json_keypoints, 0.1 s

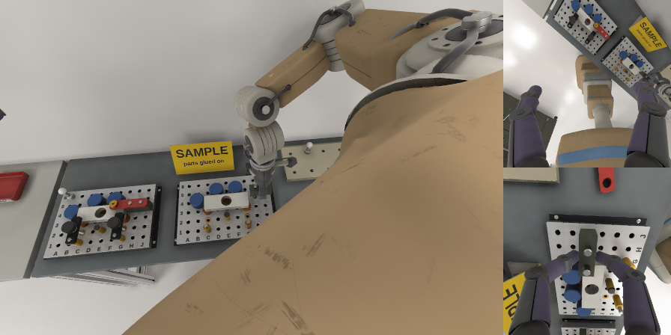R 231 -289 97, 0 -1 -100, -74 68 0, 19, tips 0 -18 146, 0 18 146. L 402 76 527, 0 0 -100, 0 -100 0, 126, tips 0 75 146, 0 -74 147. Base. Head -49 60. Camera 59 -53 723, 33 -37 -87, -75 -66 0
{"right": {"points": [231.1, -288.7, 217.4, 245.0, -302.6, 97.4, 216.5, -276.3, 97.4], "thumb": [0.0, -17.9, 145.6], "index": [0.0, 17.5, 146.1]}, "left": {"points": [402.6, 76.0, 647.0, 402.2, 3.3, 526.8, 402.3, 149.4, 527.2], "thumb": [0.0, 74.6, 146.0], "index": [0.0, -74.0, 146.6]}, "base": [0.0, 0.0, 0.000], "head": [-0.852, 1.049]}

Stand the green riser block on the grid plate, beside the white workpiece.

{"right": {"points": [231.2, -288.6, 211.5, 239.8, -297.6, 91.5, 222.0, -281.1, 91.5], "thumb": [0.0, -7.4, 141.7], "index": [0.0, 3.2, 140.7]}, "left": {"points": [402.6, 76.5, 647.0, 402.4, 3.6, 526.9, 402.5, 149.7, 527.1]}}
